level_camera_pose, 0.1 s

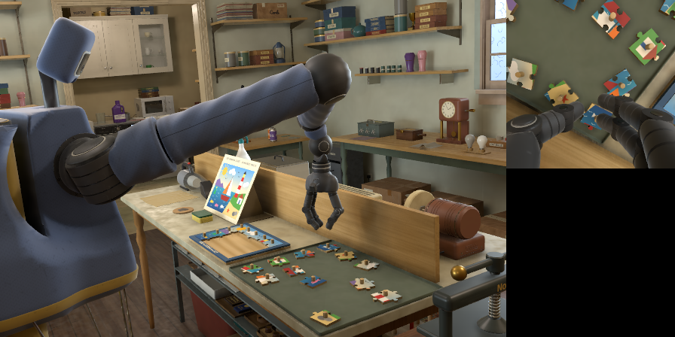R 193 532 1651, -1 100 1, -84 -2 54, 17, tips 0 -20 177, 15 19 178, -15 19 178. Base. Camera 656, -2 20 98, 100 8 0
R548633663499600501416498554017t500500500i500500500m500500500 B500500500

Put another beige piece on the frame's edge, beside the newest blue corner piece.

R560634652499600501428498569017
